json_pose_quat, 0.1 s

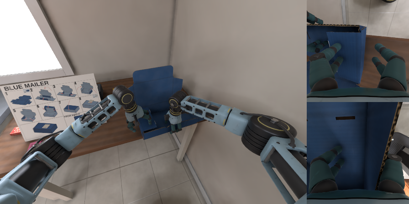R 546 -73 794, 4 2 -100, -92 -38 -4, 58, tips 18 -42 130, 19 32 131, -19 32 131, -19 -43 130. L 508 99 857, 10 -24 -96, -38 89 -26, 74, tips 19 45 131, 19 -45 131, -19 -46 131, -19 44 131. Base. Head 4 42. Camera 133 7 1360, 74 5 -67, 7 -100 0
{"right": {"position": [0.546, -0.073, 0.794], "rotation": [0.018, -0.831, 0.556, -0.013], "gripper": 0.058, "thumb": [0.018, -0.042, 0.130], "index": [0.019, 0.032, 0.131], "middle": [-0.019, 0.032, 0.131], "ring": [-0.019, -0.043, 0.130]}, "left": {"position": [0.508, 0.099, 0.857], "rotation": [0.025, -0.199, 0.971, -0.131], "gripper": 0.074, "thumb": [0.019, 0.045, 0.131], "index": [0.019, -0.045, 0.131], "middle": [-0.019, -0.046, 0.131], "ring": [-0.019, 0.044, 0.131]}, "base": [0.000, 0.000, 0.000], "head": [0.070, 0.737]}

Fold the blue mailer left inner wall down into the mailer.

{"right": {"position": [0.542, -0.077, 0.781], "rotation": [-0.003, -0.830, 0.557, 0.002], "gripper": 0.043, "thumb": [0.018, -0.036, 0.131], "index": [0.019, 0.033, 0.131], "middle": [-0.019, 0.033, 0.131], "ring": [-0.019, -0.035, 0.131]}, "left": {"position": [0.509, 0.100, 0.854], "rotation": [0.025, -0.199, 0.971, -0.127], "gripper": 0.078, "thumb": [0.019, 0.047, 0.131], "index": [0.019, -0.049, 0.131], "middle": [-0.019, -0.048, 0.131], "ring": [-0.019, 0.046, 0.131]}}
